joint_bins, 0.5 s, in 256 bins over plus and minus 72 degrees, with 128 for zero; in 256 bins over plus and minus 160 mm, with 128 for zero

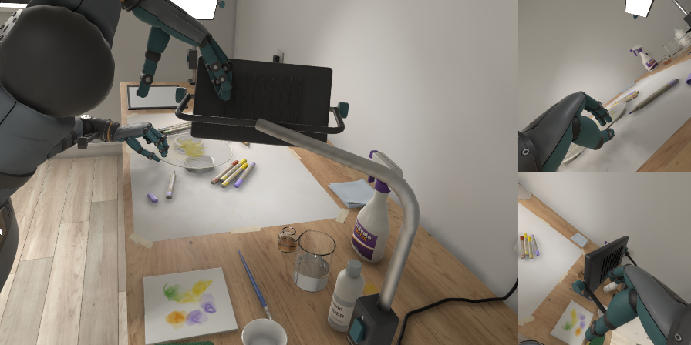R joints 136 5 -79 80 -83 103 -103, 377 65 1108, 0 0 -100, 100 0 0, 96, tips 15 -12 123, 21 106 124, 4 106 125, -13 107 122, -28 104 102. L joints -15 48 49 62 123 -73 -87, 371 522 771, 67 -24 -70, -66 24 -71, 11, tips 16 -33 125, 23 -58 126, 7 -58 125, -10 -43 56, -22 -42 50. Torso joints 572. Camera 298 -516 1292, 30 82 -48, 95 -30 8

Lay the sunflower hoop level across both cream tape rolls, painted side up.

128 128 128 128 128 128 128 255 128 128 128 128 128 128 128 128 128 128 128 128 128 128 128 126 129 127 130 125 130 131 0 128 121 126 128 130 127 127 130 127 128 131 134 129 130 134 128
